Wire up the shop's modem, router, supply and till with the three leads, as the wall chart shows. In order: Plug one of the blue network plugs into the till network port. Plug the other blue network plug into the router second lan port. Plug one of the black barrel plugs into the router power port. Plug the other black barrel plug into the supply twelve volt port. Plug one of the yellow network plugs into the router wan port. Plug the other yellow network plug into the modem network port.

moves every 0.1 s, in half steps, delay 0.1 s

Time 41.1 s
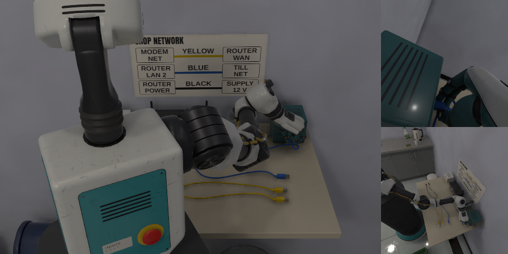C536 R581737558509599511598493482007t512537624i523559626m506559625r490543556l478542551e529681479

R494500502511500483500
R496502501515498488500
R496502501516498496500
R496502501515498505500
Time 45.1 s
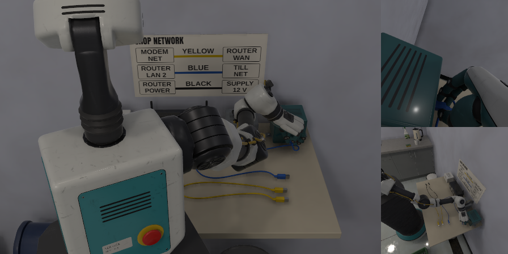C536 R581737558508598516597495478006t510539624i524559626m505561626r490543556l478542551e529681479

R488492524
R487492527
R485492527
R483490528
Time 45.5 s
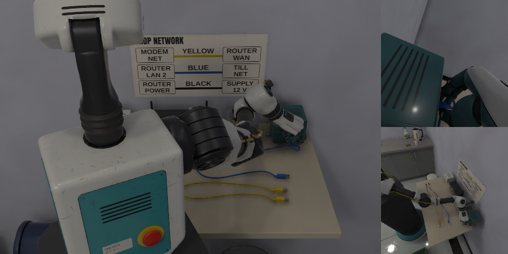C536 R581738559508599515597495477006t508541623i524559626m504563627r490543556l478542551e527679482

R483490528
hold
hold
hold
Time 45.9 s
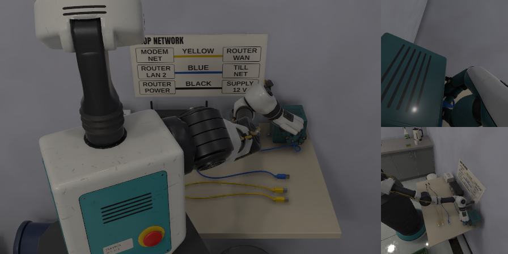C536 R581738560509599514597495477005t506543622i525560626m504566627r490543556l478542551e526678484

R486488525
R488488524
R490488523
R490488523
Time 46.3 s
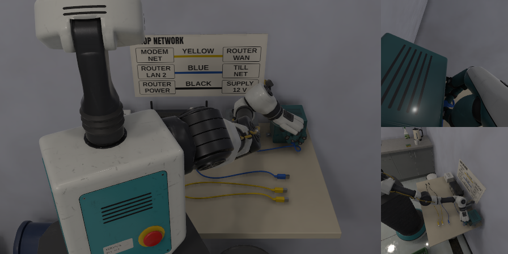C536 R582738560508599514597495477005t506544622i525560626m504567628r490543556l478542551e526677484

R492490523
hold
R489488521
hold
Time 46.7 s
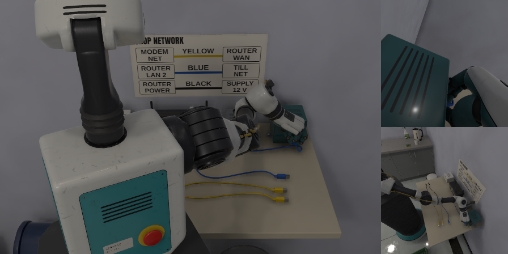C536 R582739561508599515597495477003t504544621i524558625m504567628r490543556l478542551e525676485

R485488523
hold
hold
hold
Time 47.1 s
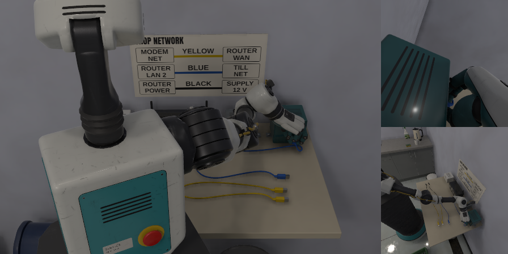C536 R582739561508599515597495477003t504544621i524557625m504567628r490543556l478542551e524675486

R488486513
R491486504
R492488497
R494490491
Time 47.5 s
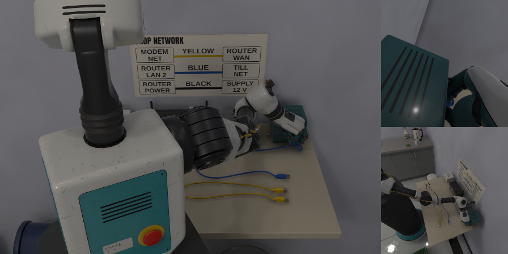C536 R582738561508598516597495478004t504544621i525558625m505567628r490543556l478542551e528679482

hold
R495490498
hold
hold
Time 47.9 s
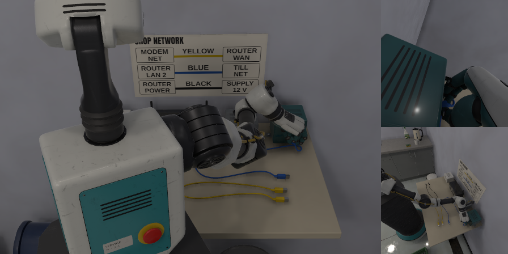C536 R582738560508598516598496478004t506543622i525558626m505566628r490543556l478542551e529681480

hold
R499492496
R499492492
hold
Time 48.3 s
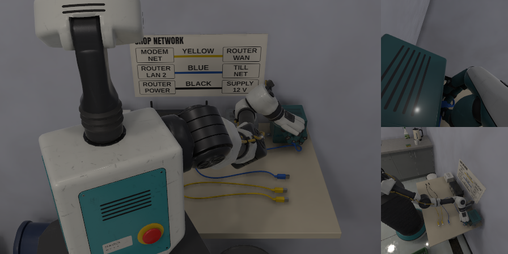C536 R582738559508598517598496478005t507542622i525558625m505565627r490543556l478542551e530681479

Rt510518493i497489496m500482493
Rt509515495i497491497m501485494
hold
Rt509518493i497490496m500484493
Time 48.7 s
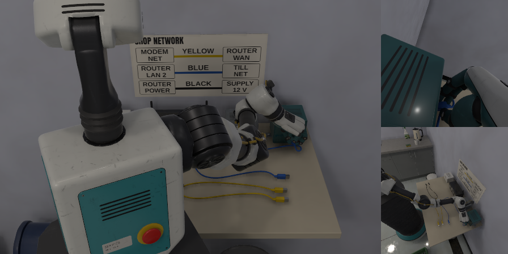C536 R582738559508598517598496478006t508540623i524558626m507564627r490543556l478542551e531681478

Rt509521491i497488495m499483492
R498494494t509524490i497487495m498482492
R498494484
R498494473t509521492i498489496m499484493
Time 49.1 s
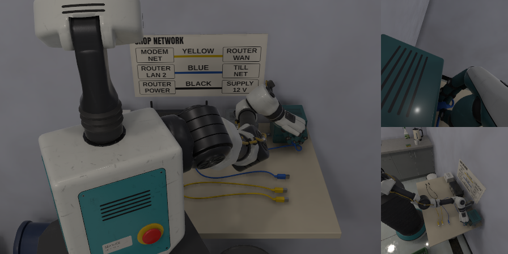C536 R582738559508598517598496478006t508540623i524558625m506563627r490543556l478542551e532682477

R498496467502500499500t508517494i498491497m500487494
R498496468508500499500t508517494
R498494473517500500500
R498494477523500499500
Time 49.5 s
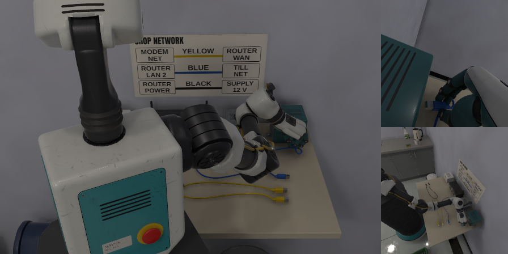C536 R582738553509597521598496478007t510539624i524558626m506562627r490543556l478542551e540687467

R496494478532500498500
R493494477536500499500
R493494477537500501500
R494494479530498501500
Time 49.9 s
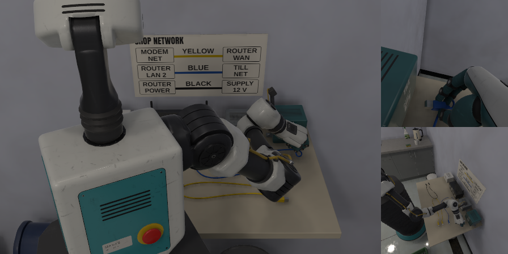C536 R581737550509590542598500478007t510539624i524558626m506562627r490543556l478542551e551687452

R496496484524498501500
R496496491517500500500
hold
hold
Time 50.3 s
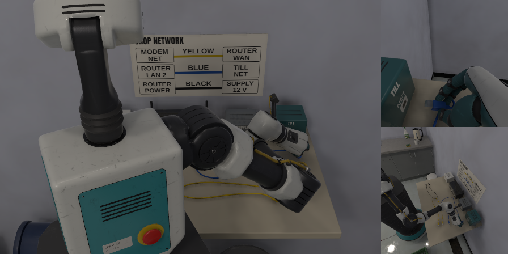C536 R581736548509583556598504478007t510539624i524558626m506562627r490543556l478542551e556686446

R497496499
hold
hold
R495496498 B500499500
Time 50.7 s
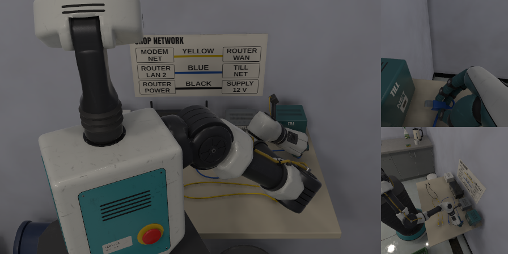C536 R581736548509583555598504478007t510539624i524558626m506562627r490543556l478542551e556685446

R490496497 B499497500
R486498497 B498494500
R481498497 B497491500
R479498495 B497488501
